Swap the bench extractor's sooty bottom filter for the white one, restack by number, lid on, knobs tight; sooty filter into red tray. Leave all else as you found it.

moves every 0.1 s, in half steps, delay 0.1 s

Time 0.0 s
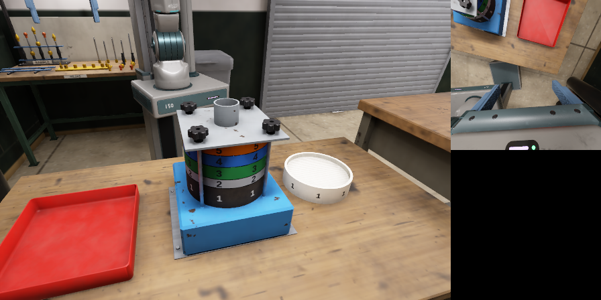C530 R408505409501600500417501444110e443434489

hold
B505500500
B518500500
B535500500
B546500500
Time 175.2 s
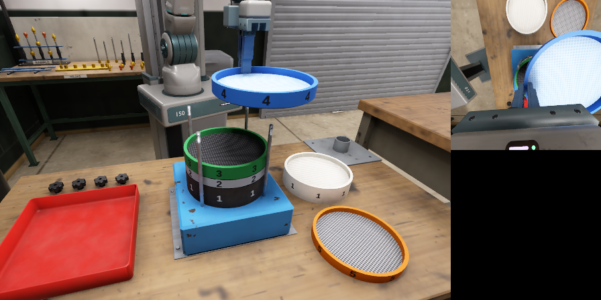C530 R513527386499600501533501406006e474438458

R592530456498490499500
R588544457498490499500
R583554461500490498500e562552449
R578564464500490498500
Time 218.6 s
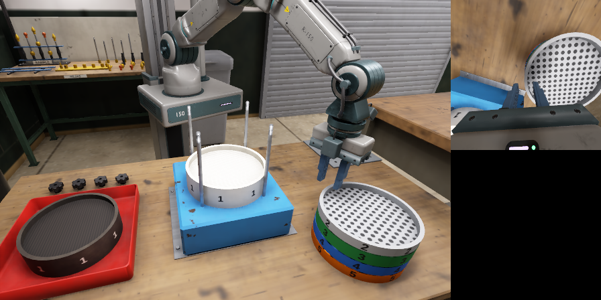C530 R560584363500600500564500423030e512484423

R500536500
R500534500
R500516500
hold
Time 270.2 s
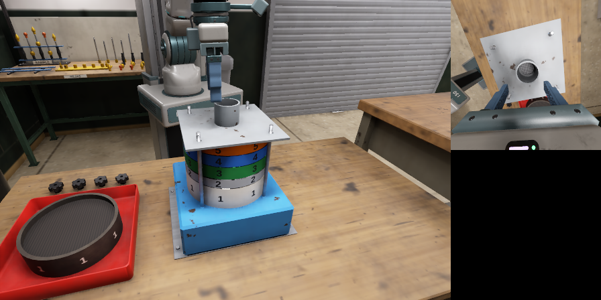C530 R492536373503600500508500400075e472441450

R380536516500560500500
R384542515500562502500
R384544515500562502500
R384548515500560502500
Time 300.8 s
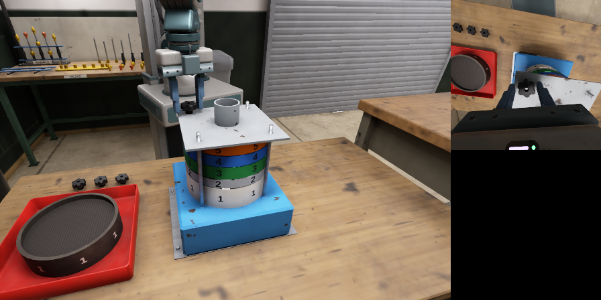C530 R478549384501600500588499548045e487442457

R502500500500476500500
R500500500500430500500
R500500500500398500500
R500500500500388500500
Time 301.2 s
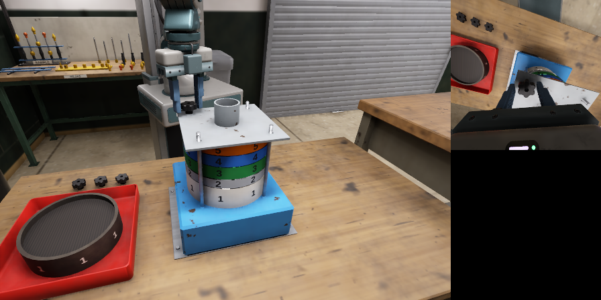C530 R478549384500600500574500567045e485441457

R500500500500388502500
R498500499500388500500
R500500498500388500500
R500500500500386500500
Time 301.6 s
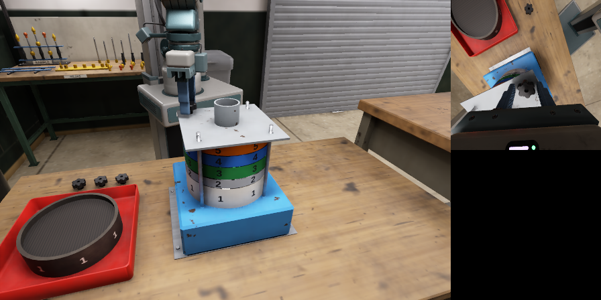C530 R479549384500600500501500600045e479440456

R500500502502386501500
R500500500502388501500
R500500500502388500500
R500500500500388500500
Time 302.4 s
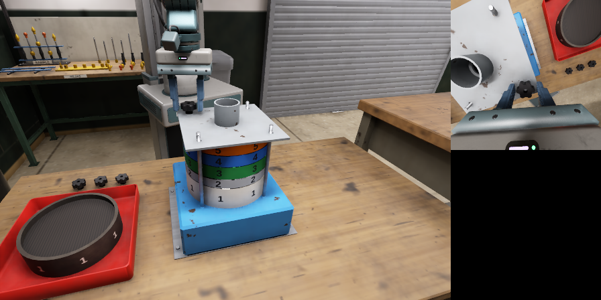C530 R479549384500600500400500490045e470438455

R500500500500388500500
R500500500500386500500
R500500500500386500500
R500500500500388500500
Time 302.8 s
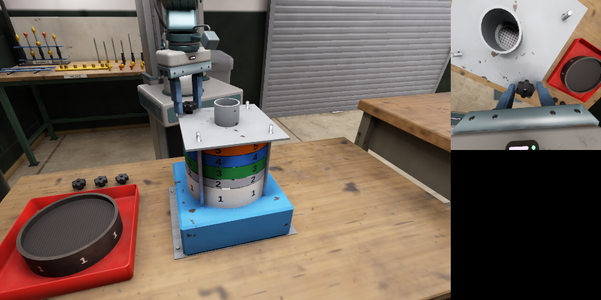C530 R479548384500600500441500419045e467438454

R500500500500412500500
R498500500500456500500
hold
hold
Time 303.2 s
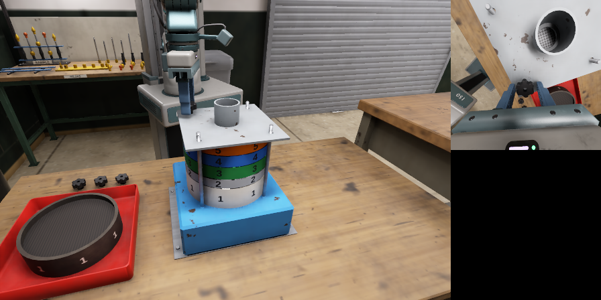C530 R478548384500600500498500400045e465438454

hold
R502500500500500500460
R502500500500500500460
R500500500500500500460
R500500498498500500490
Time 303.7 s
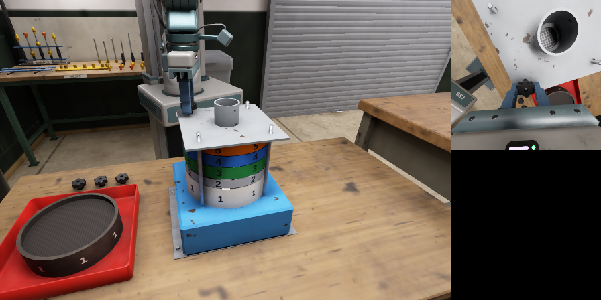C530 R478549385500600500498501400033e465438454

R500500498498526500490
R500500498498570500490
R499500496498602500500
R499500496498612500500
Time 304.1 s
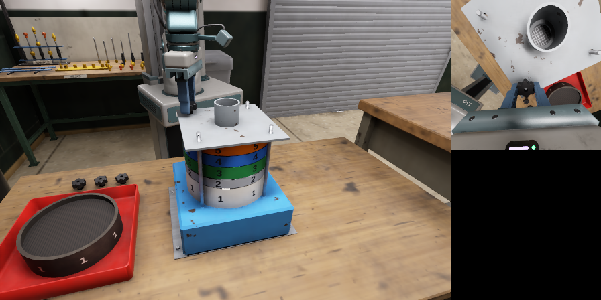C530 R478549385500600501475501403033e466438454

R499500496498612500500
R499500496498612500500
R499500496499614502500e524502504
R499500494499614502500
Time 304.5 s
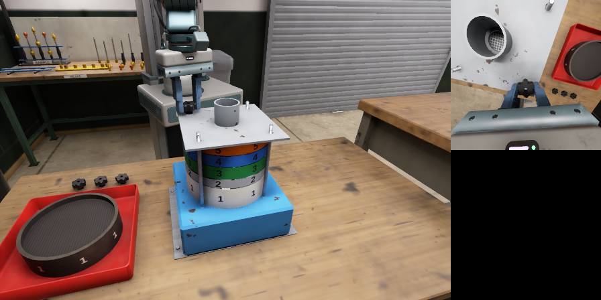C530 R479549385501600501412501452033e468438455

R499500494499614502500
R497500495499614502500
R497500495499614502500
R497500495499614502500
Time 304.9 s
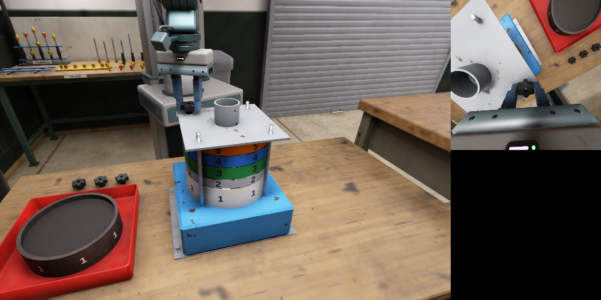C530 R479549385501600500406501533033e473439455

R497498495499614502500
R495498495499614502500
R495498495499614502500
R495498497499612502500
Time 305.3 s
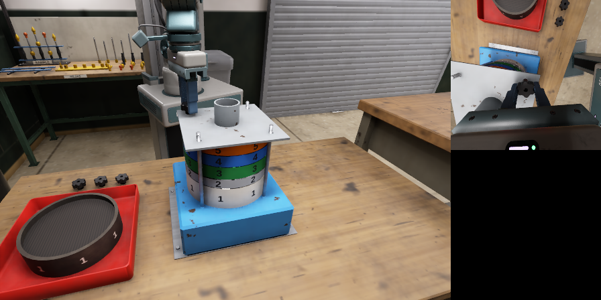C530 R479549385501600500461500592033e476439456

R495498497500612502500
R495498497500614502500
R495498497500614502500
R496498499500614502500
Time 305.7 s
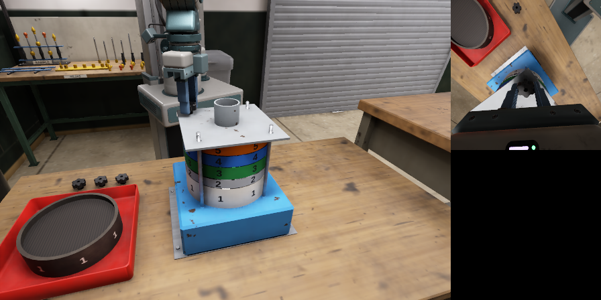C530 R479549385501600500541500591033e481440457

R496498499500608502500
R496498499500594502500
R496498499500570502500
R496498499499546502500
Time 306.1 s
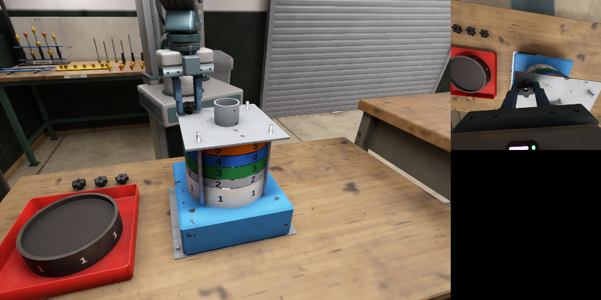C530 R479549384501600500592499539033e487442457

R496498499499526502500
hold
hold
R496498499498506500514
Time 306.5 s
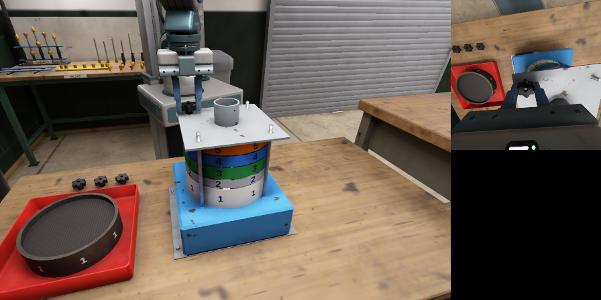C530 R479549384501600500598499521033e489443457

hold
R498498500
R502500501500502502500
R502496500
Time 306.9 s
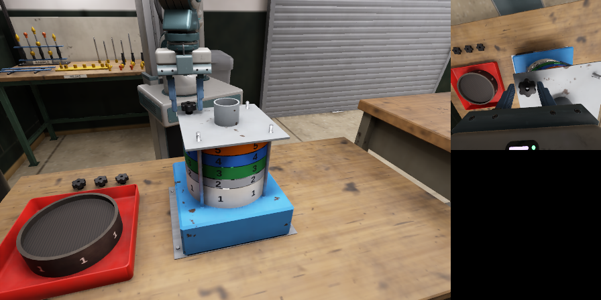C530 R478549384501600500598499519047e489443457

R500474500
R496450501500498500500
R479446499500482500500
R460460498500466500500
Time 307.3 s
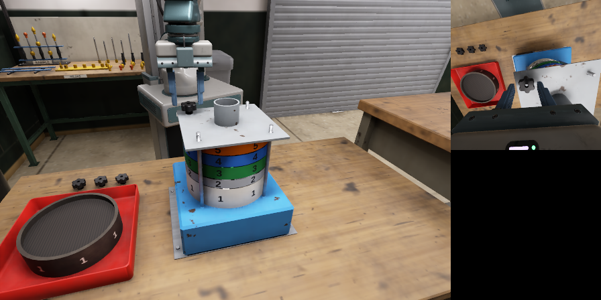C530 R478545384500600500598500518047e488441460

R427490496502450500500
R402518496502438500500
R390542497500430500500
R391552501500428500500
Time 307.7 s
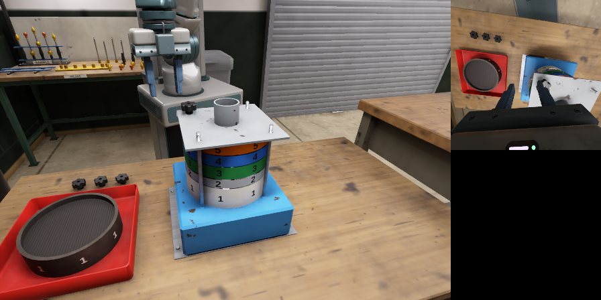C530 R464540383500600500586500551047e479439459

R394558504500428502500
R396562505500428502500
R399566507500428500500
R399568509500428500500
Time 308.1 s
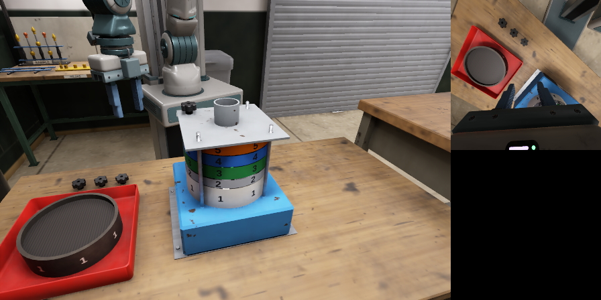C530 R441553384500600500548500588047e472442447

R402570510500428500500
R404572512500426500500
R406576513500426500500
R409580517500428500500
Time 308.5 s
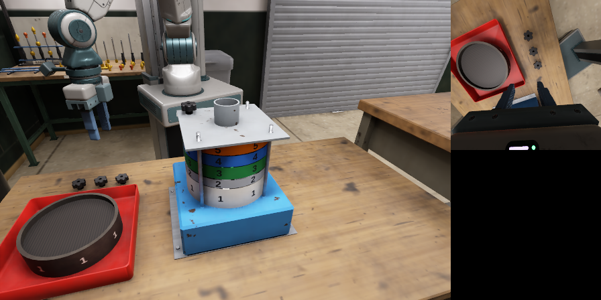C530 R420568386501600500497500600047e458447435

R416584517500428500500
R419588516500428502500
R428592516500428502500
R440592515500432500500
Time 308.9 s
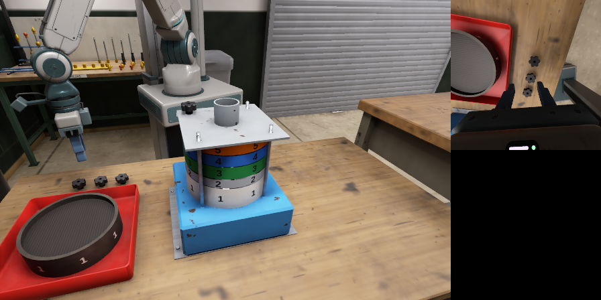C530 R402586389500600500446500584047e439457425

R461576510500446500500
R483556504500464500500
R496530501500482500500
R498508500
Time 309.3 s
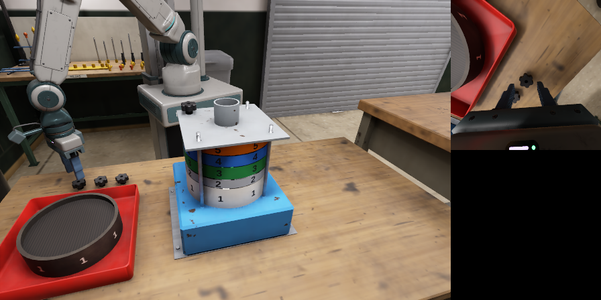C530 R393603391500600500418500557047e423467420

hold
hold
hold
R500500500
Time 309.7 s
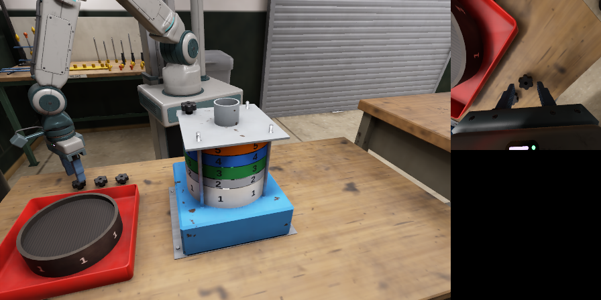C530 R392604391500600500416500555047e422468420

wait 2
R500528500500498500500
R500550502
R500544502500498500500
R500520500
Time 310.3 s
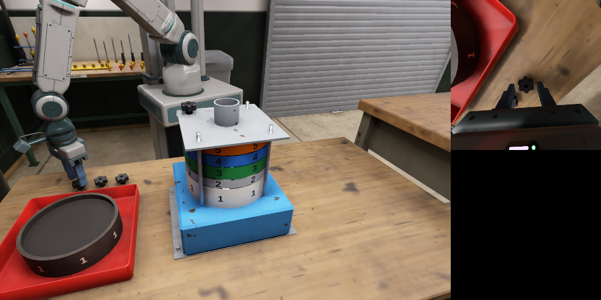C530 R392609391500600500416500554047e420472418

hold
R500500500
R500500500500500500460
R500500502500500500460
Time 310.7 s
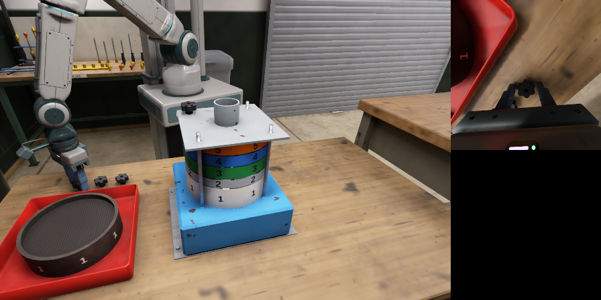C530 R392612391500600500416500554047e419474417

R500500500500500500466
hold
hold
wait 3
R500478500
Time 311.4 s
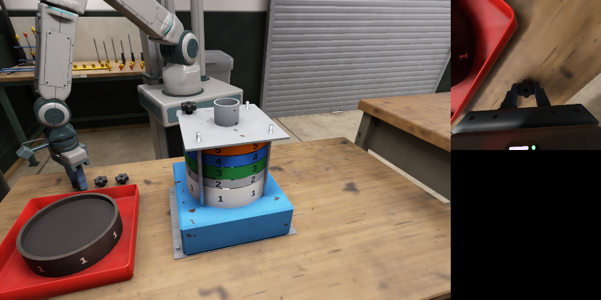C530 R392612391500600500416500554033e419474417

R502452500500496500500
R514416497500470500500
R525392494500442500500
R545384489500428500500
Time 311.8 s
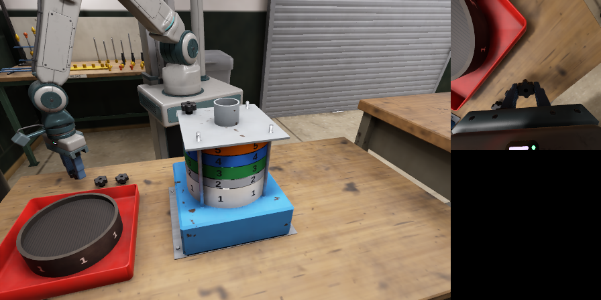C530 R394599390500600500409500540033e423466421

R562390484500424500500
R578398481502424500500
R583406479502426500500
R591414477502426500500
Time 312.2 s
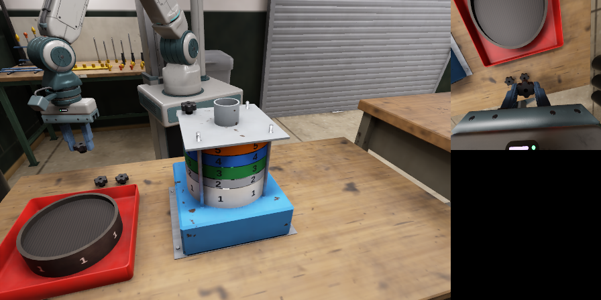C530 R408575387500600500401500485033e433451435

R597418476500426500500
R601424475500426498500
R605430474501426498500
R606434471502426500500
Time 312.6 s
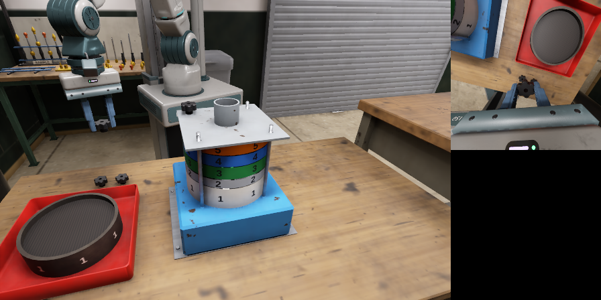C530 R429558382500600500424500435033e443442446

R610438470500426500500
R613442472500426498500
R613446472500426498500
R616450471500426500500
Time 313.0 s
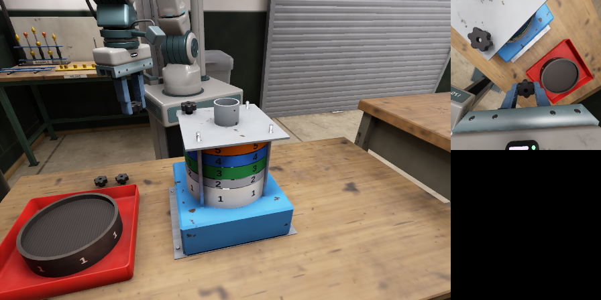C530 R453545377500600500470500405033e449439450

R618454470500426500500
R618460470500426500500
R618464468500426500500
R620470470500426500500
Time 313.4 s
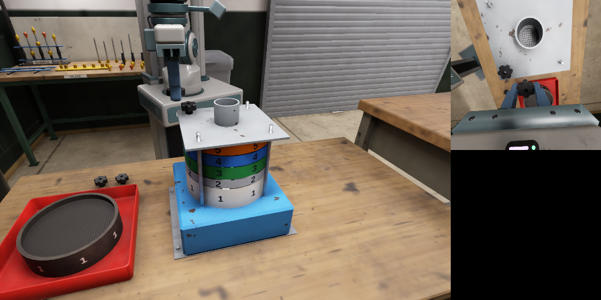C530 R475536371500600500518500402033e454440448

R624476469500426498500
R624486469500426498500
R624498469500426500500
R616522471500428500500
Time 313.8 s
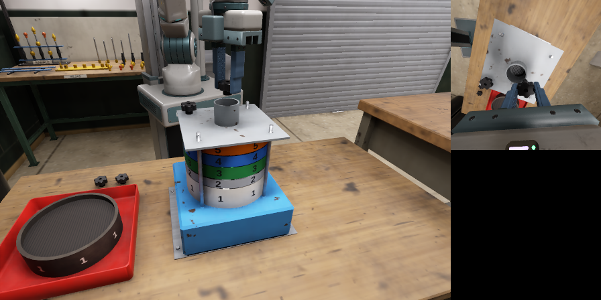C530 R504531364500600500573500431033e460446438

R601544475500434500500
R564552484500448498500
R529546493500464498500
R506526499500482498500
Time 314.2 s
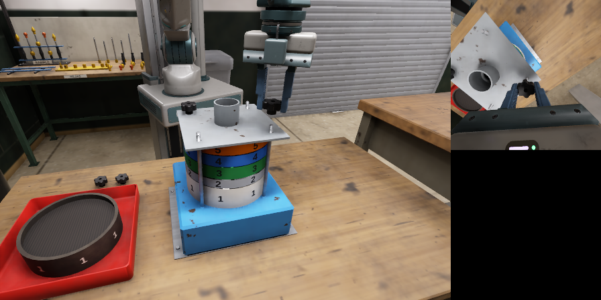C530 R523539360500600500595500469033e468456425

hold
hold
R498500500
hold
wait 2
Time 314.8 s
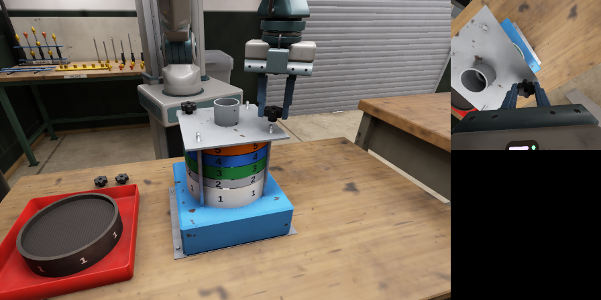C530 R523542359500600500596500474033e468457423

R500500500
R500504500
R500508500
R500510500
R500510500
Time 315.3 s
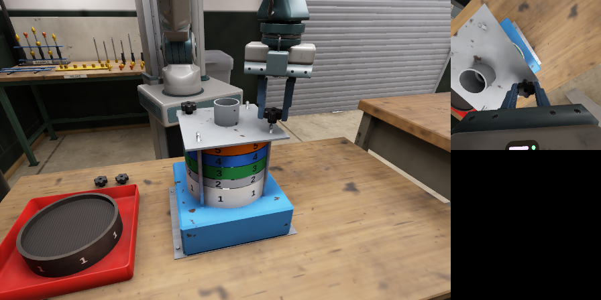C530 R523543359500600500596500474033e468457423

R500512500
R500512500
R500512500
R500512500
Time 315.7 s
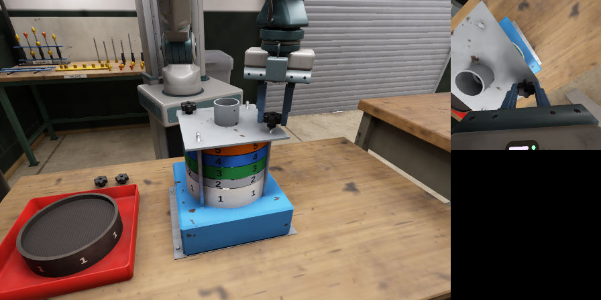C530 R523545359500600500596500474033e468458422

R500512500
R500510502
hold
hold
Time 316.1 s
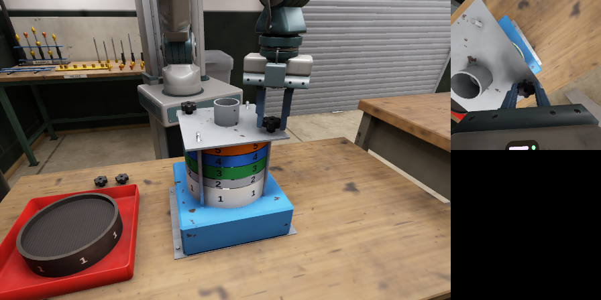C530 R523547359501600500596500474033e468459422

R500502502500548502500
R500502502500596500500
R500502502500616500500
R500502500500618500500
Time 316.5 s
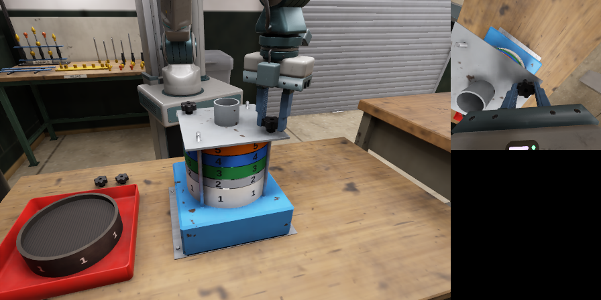C530 R523547359501600500575500434033e470458423

R500502500500620500500
R502502500500618500500
R502502500500618500500
R502502500500618500500
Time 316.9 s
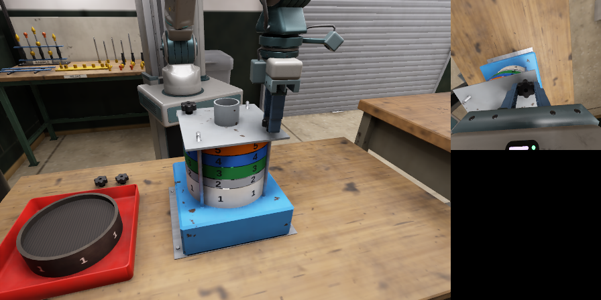C530 R523547359500600500498500400033e476456426

R502502500498618500500
R502502500498618500500
R500502500500618500500
R500500500498618500500
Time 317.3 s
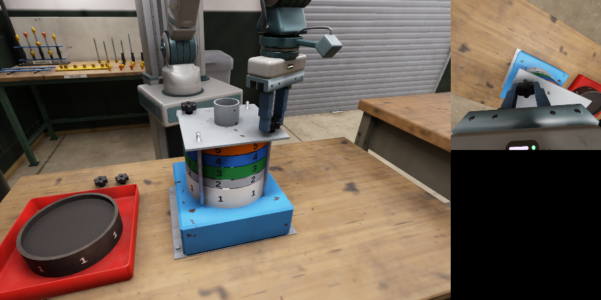C530 R523547359500600500422500437033e482455430

R500500500498618500500
R500500500498618500500
R500500500498618500500
R500500500498618500500
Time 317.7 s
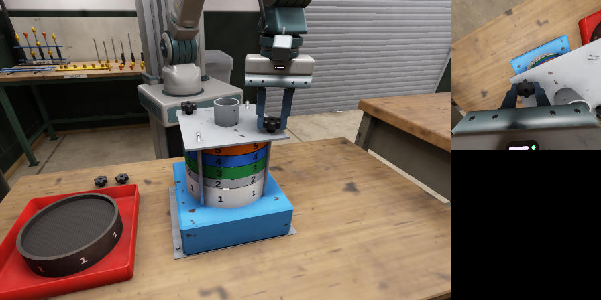C530 R523548359500600500402500519033e488455433

R500500500498618500500
R500500500498618500500
R500500500498618500500
R498498500498618500500
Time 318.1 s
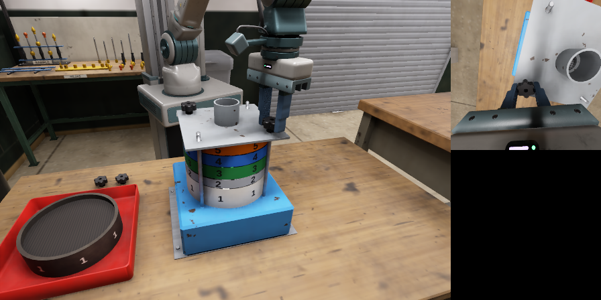C530 R523548359500600501452500588033e494456435

R498498500498618500500
R498498500498618500500
R498498500498618500500
R498498500498610500500
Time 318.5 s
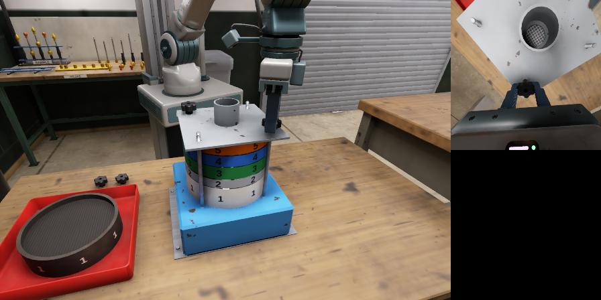C530 R523548359501600501526499597033e500458438

R498498500498570500500
R498498500499526502512
hold
hold
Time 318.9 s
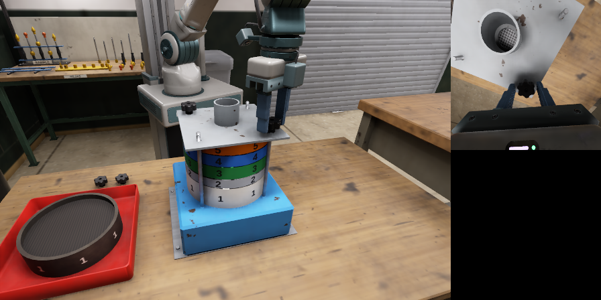C530 R523548359500600501571500570045e504459439

hold
R500500500500492500500
R500500500500452500500
R500500500500408500500
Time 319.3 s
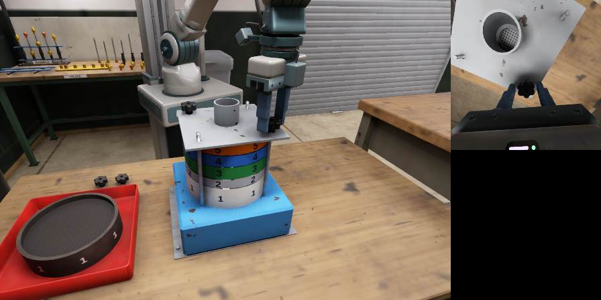C530 R523548359500600500567500575045e504459440

R500500500500386500500
R500500500502382500500
R500500500502382500500
R500500498500382500500
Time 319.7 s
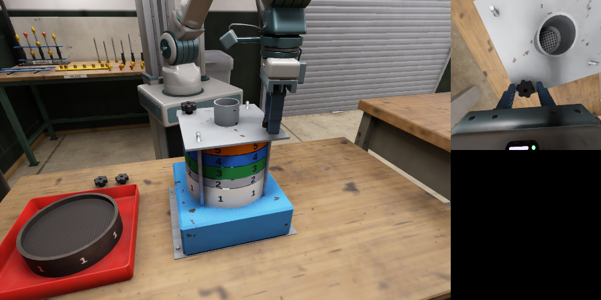C530 R523548359500600500490500599045e498457437

R500500500500382500500
R500500500500382502500
R500500500500382502500
R500500500502382500500
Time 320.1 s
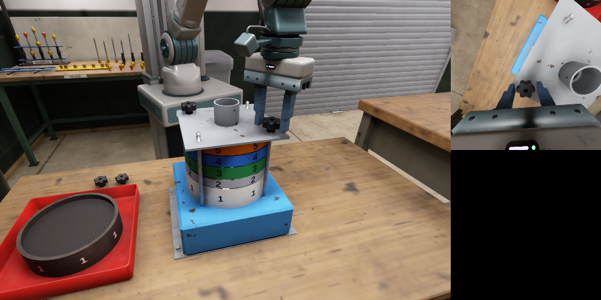C530 R523548359500600500417500556045e492456435

R500500500502384500500
R500500500500384500500
R500500502500382500500
R500500502500382502500
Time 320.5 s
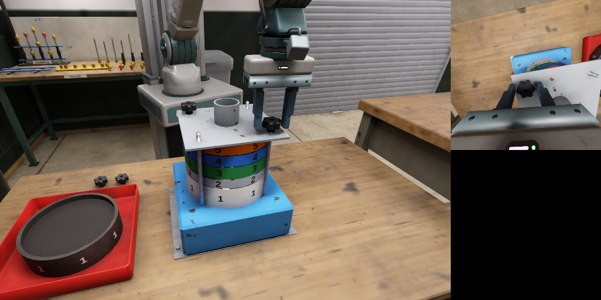C530 R523548359500600500404500473045e486455432

R500500500500382502500
R500500500502382500500
R500500500502384500500
R500502500500384500500
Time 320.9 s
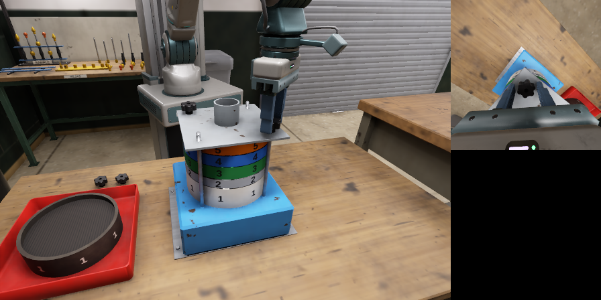C530 R523548360500600500450500414045e481455429

R500500500500382500500
R500500500500382502500
R500500498500382500500
R500500500500382500500
